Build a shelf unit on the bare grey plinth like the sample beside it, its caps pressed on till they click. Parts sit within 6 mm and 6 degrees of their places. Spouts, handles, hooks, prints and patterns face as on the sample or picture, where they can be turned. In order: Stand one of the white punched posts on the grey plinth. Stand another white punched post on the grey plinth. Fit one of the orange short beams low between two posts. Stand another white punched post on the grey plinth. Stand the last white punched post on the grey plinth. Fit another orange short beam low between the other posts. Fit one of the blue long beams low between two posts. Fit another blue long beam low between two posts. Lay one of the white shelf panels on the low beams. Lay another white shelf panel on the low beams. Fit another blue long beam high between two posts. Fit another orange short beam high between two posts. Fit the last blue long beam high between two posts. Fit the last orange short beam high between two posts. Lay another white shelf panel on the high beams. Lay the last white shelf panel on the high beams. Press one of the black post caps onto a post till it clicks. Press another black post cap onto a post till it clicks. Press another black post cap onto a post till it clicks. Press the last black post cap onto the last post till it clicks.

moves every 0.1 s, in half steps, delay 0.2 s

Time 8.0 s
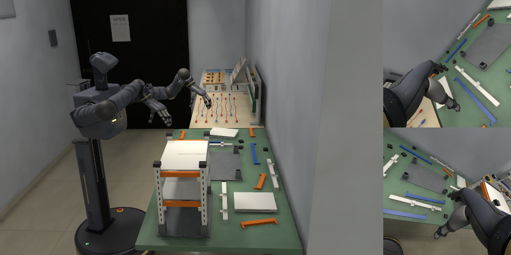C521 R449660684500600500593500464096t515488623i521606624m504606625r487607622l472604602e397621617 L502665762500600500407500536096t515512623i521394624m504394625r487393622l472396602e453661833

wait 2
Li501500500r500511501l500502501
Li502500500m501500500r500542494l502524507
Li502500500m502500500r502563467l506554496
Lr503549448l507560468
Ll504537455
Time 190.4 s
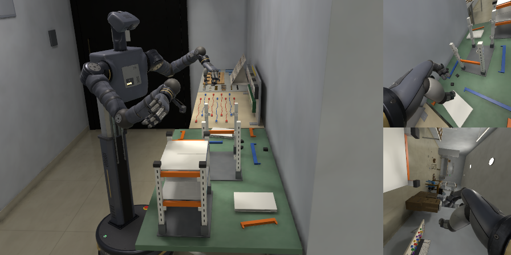C521 R440617560424551458537481409041t515519624i524575625m506574625r490540566l478539560e404637633 L522634774493598483434508574040t515481625i524426625m506425625r490460566l478461560e460625846

B500500441
R502498500 B500500448
L500500502 B500500455
R502500502 B500500463
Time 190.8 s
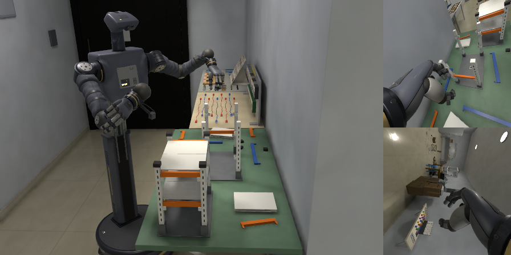C521 R401617553417551475517481403041t515519624i524575625m506574625r490540566l478539560e384637632 L525634745490598485451508587040t515481625i524426625m506425625r490460566l478461560e477625831

L501500504 B500500471
R502500502 B500500481
R502498502 B500500489
R504498501 L500500502 B503500501
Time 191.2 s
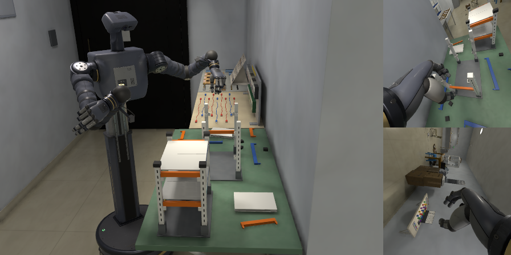C521 R384617552416551482509481402041t515519624i524575625m506574625r490540566l478539560e374637632 L525634733488598486458508591040t515481625i524426625m506425625r490460566l478461560e485626822

B514500517
B529501537
R511504492 L508504497 B541502552
R517508489 B546502557
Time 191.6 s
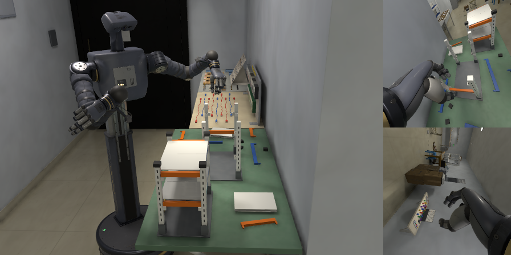C521 R394616549417551479513480403041t515519624i524575625m506574625r490540566l478539560e383636627 L527634735490598485455509589040t515481625i524426625m506425625r490460566l478461560e484626821

B543502552
B533501541
B518501523
R482490511
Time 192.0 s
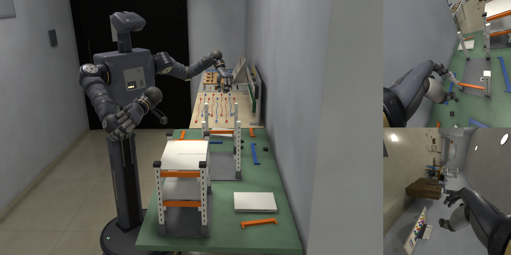C521 R439618536420550467528481406041t515519624i524575625m506574625r490540566l478539560e412636614 L540635741491598484442508581040t515481625i524426625m506425625r490460566l478461560e481626821

R481494505 L486492504 B500500500
B501500501
B503500504
B504500505
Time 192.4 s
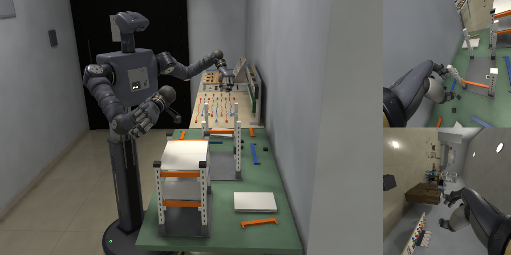C521 R439616537421551465529480406041t515519624i524575625m506574625r490540566l478539560e414636613 L539634743492598483441509580040t515481625i524426625m506425625r490460566l478461560e481626821

B505500507
L498500502 B506500508
R494496503 B507500509
B508500509
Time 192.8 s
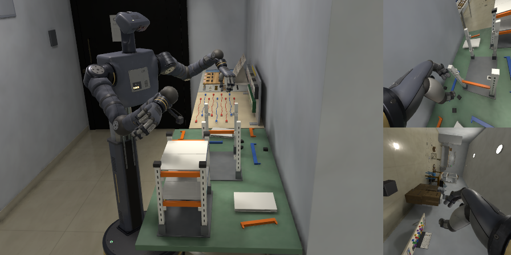C521 R446617536422551464531481407041t515519624i524575625m506574625r490540566l478539560e418636611 L541635744492598483439508579040t515481625i524426625m506425625r490460566l478461560e481626821

B509500510
B509500511
B509500512
B510500513
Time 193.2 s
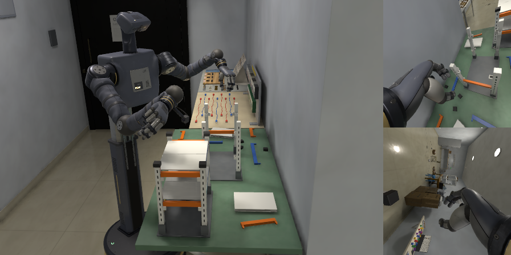C521 R454617534423551461533481408041t515519624i524575625m506574625r490540566l478539560e424636609 L543634745493598483437508577040t515481625i524426625m506425625r490460566l478461560e481626821

B511500513
B511500513
B510500513
B510500513
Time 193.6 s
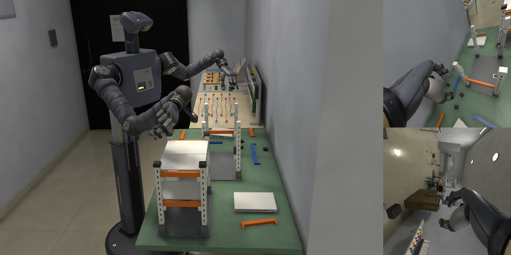C521 R462616534424551459537480409041t515519624i524575625m506574625r490540566l478539560e431636607 L544634748493598483434509575040t515481625i524426625m506425625r490460566l478461560e480626821

B511500513
B511500513
B510500513
B510500513
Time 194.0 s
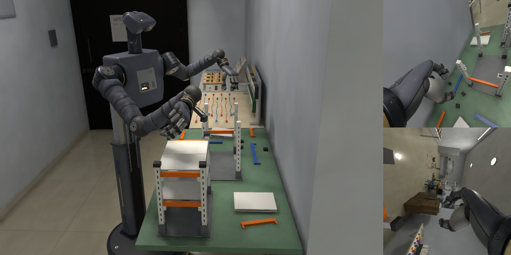C521 R475617533426551455541481411041t515519624i524575625m506574625r490540566l478539560e439636605 L547634750494598482431509572040t515481625i524426625m506425625r490460566l478461560e479626821

B510500512
B509500511
B508500510
B507500509
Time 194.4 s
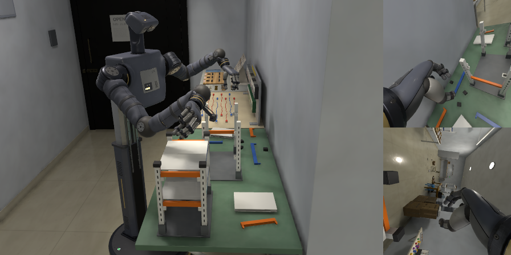C521 R484617533428551453543481412041t515519624i524575625m506574625r490540566l478539560e446636604 L549634752494598482429509569040t515481625i524426625m506425625r490460566l478461560e479626821

B507500508
B506500507
B505500506
B504500505
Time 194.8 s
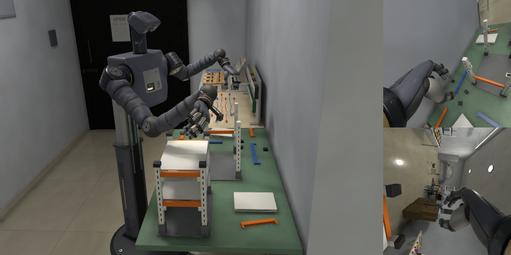C521 R491617533429551451546481413041t515519624i524575625m506574625r490540566l478539560e451636603 L550634754495598482427509568040t515481625i524426625m506425625r490460566l478461560e478626821

B503500504
hold
B501500501
hold
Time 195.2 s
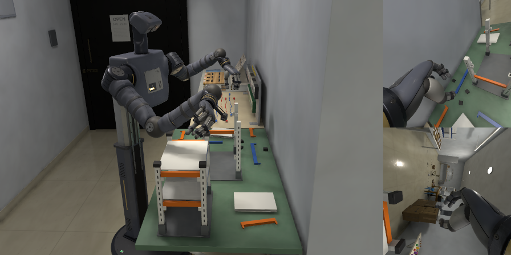C521 R495617533430551450547481414041t515519624i524575625m506574625r490540566l478539560e454636603 L551634755495598482426508566040t515481625i524426625m506425625r490460566l478461560e478626821

hold
B500500501
B501500502
B502500502
